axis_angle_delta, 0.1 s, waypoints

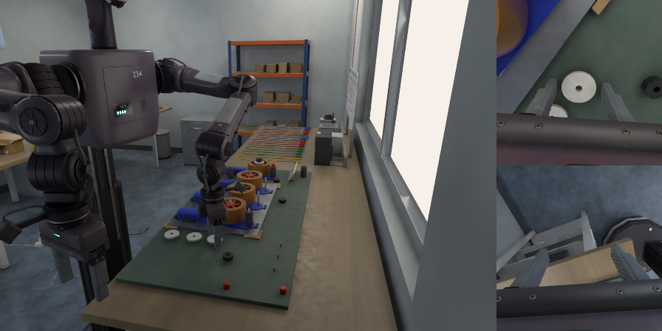R 440 -424 178, 0 0 -100, -100 0 0, 84. L 411 8 31, 0 0 -100, 76 -64 0, 60. Base. Camera 920 -697 551, -46 83 -32, 88 48 -1

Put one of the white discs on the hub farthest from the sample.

right position: 0.0 0.0 0.0; rotation: -1.00 -0.07 0.04 0.2
left position: 0.0 0.0 0.1; rotation: 0.70 -0.07 -0.71 0.3; gripper: 3.2
base: 0.0 0.0 0.0
